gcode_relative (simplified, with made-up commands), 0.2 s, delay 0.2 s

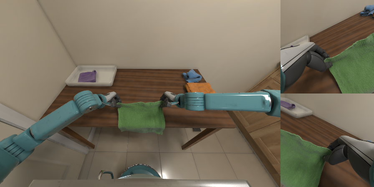R 469 -127 883, 0 34 -94, 100 0 0, 0, tips 16 42 123, 21 56 125, 4 54 123. L 468 127 882, 0 -34 -94, -100 -1 0, 0, tips 17 -41 123, 21 -56 124, 4 -54 123. Base. Head 0 49. Camera 149 0 1352, 66 0 -75, 0 -100 0

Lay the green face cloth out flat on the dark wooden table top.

M100 (base) 45.4 0.0 0.0
